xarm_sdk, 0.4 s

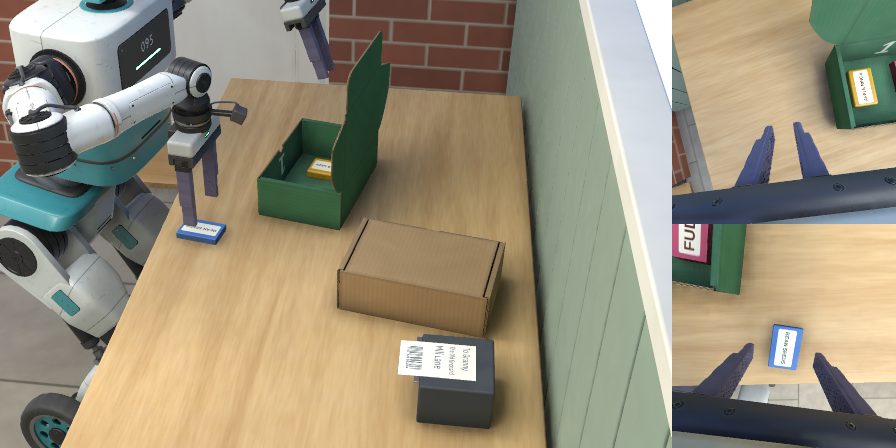R 342 -199 846, 1 1 -100, 4 -100 0, 90. L 421 267 922, 35 0 -94, 1 -100 0, 30. Base. Camera 1068 -1587 1869, -26 78 -57, 95 32 1
right.set_servo_cartesian([342.1, -198.7, 846.0, -179.7, -0.7, 2.4])
right.set_gripper_position(600)
left.set_servo_cartesian([421.1, 267.5, 922.5, 180.0, -20.2, 0.8])
left.set_gripper_position(198)
base.move(0.0, 0.0, 0.0)

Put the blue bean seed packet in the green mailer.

right.set_servo_cartesian([344.0, -196.0, 793.9, -179.7, -0.2, 2.4])
left.set_servo_cartesian([421.6, 267.3, 922.2, 180.0, -20.2, 0.8])
base.move(0.2, -0.1, 0.0)
